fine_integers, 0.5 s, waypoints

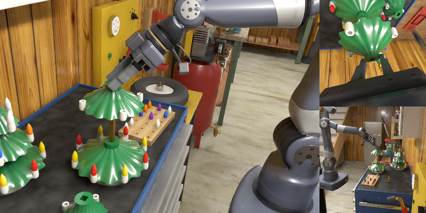R 469 245 254, 53 47 -70, -66 75 1, 37. Base. Camera 89 762 529, 40 -79 -46, -87 -49 9
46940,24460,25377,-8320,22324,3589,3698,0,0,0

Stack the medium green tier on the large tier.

46930,24504,21168,-8318,22311,3596,2897,-9,-26,0
